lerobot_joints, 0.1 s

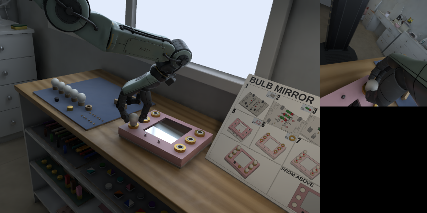R joints 23 35 41 19 -109 -149, 532 -141 75, 0 0 -100, -60 80 0, 26, tips 19 32 149, 31 78 150, 8 78 150, -13 49 73. Torso joints 756. Base. Camera -21 -716 498, 69 58 -43, 67 -74 9
{"j1.pos": 22.7, "j2.pos": 35.2, "j3.pos": 41.2, "j4.pos": 18.7, "j5.pos": -108.6, "j6.pos": -148.7, "grip.pos": 23, "thumb_x.pos": 19.4, "thumb_y.pos": 32.2, "thumb_z.pos": 148.6, "index_x.pos": 30.7, "index_y.pos": 77.7, "index_z.pos": 150.0, "middle_x.pos": 8.0, "middle_y.pos": 77.8, "middle_z.pos": 149.7, "ring_x.pos": -13.3, "ring_y.pos": 48.6, "ring_z.pos": 72.6, "t1.pos": 756.3, "forward.pos": 0.0, "left.pos": 0.0, "turn_left.pos": 0.0}

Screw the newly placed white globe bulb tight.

{"j1.pos": 23.5, "j2.pos": 34.4, "j3.pos": 42.7, "j4.pos": 20.4, "j5.pos": -108.2, "j6.pos": -145.6, "grip.pos": 10, "thumb_x.pos": 20.4, "thumb_y.pos": 45.1, "thumb_z.pos": 145.6, "index_x.pos": 29.7, "index_y.pos": 70.8, "index_z.pos": 148.1, "middle_x.pos": 8.0, "middle_y.pos": 72.8, "middle_z.pos": 147.7, "ring_x.pos": -13.3, "ring_y.pos": 49.7, "ring_z.pos": 69.6, "t1.pos": 756.3, "forward.pos": 0.0, "left.pos": 0.0, "turn_left.pos": 0.0}
